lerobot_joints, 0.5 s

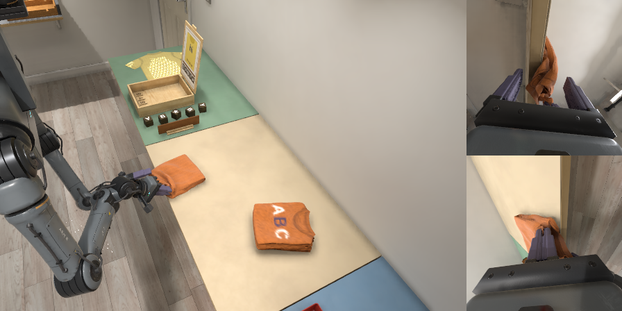R joints 5 29 -67 108 45 -49 -65, 424 -80 840, 76 11 -64, -64 -2 -76, 3. L joints 2 3 -72 46 76 27 -47, 400 45 803, 96 -19 20, -21 -1 98, 82. Torso joints 574. Base. Camera 222 -883 1861, 38 59 -71, 87 -49 5
{"right_j1.pos": 5.1, "right_j2.pos": 29.1, "right_j3.pos": -66.9, "right_j4.pos": 108.3, "right_j5.pos": 45.5, "right_j6.pos": -48.6, "right_j7.pos": -65.1, "right_grip.pos": 4, "left_j1.pos": 1.7, "left_j2.pos": 3.3, "left_j3.pos": -71.9, "left_j4.pos": 46.4, "left_j5.pos": 76.1, "left_j6.pos": 27.4, "left_j7.pos": -46.7, "left_grip.pos": 87, "t1.pos": 573.8, "forward.pos": 0.0, "left.pos": 0.0, "turn_left.pos": 0.0}

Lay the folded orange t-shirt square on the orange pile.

{"right_j1.pos": 5.2, "right_j2.pos": 29.1, "right_j3.pos": -67.0, "right_j4.pos": 108.2, "right_j5.pos": 45.6, "right_j6.pos": -48.5, "right_j7.pos": -65.1, "right_grip.pos": 0, "left_j1.pos": 0.1, "left_j2.pos": 5.0, "left_j3.pos": -68.8, "left_j4.pos": 51.8, "left_j5.pos": 72.3, "left_j6.pos": 29.1, "left_j7.pos": -51.2, "left_grip.pos": 37, "t1.pos": 573.9, "forward.pos": -0.1, "left.pos": 0.1, "turn_left.pos": 0.0}
